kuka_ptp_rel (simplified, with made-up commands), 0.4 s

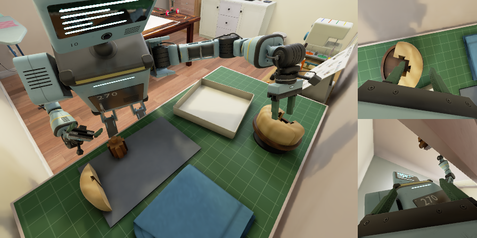R joints -22 22 -5 122 -16 77 -32, 187 -183 834, 44 57 69, 4 75 -66, 110. L joints 144 68 -97 76 -87 80 4, 604 535 988, 40 -3 -92, -6 -100 0, 63. Torso joints 318. Base. Camera 841 -10 1416, -64 30 -71, 43 90 -1

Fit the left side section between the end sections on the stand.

R: PTP_REL {A1 0.13, A2 0.10, A3 0.17, A4 -0.23, A5 0.30, A6 0.16, A7 0.16}
L: PTP_REL {A1 0.14, A2 -0.27, A3 0.00, A4 0.15, A5 -0.14, A6 0.21, A7 0.39}
SET_base({forward 2.3, left -4.6, turn_left 0.00})
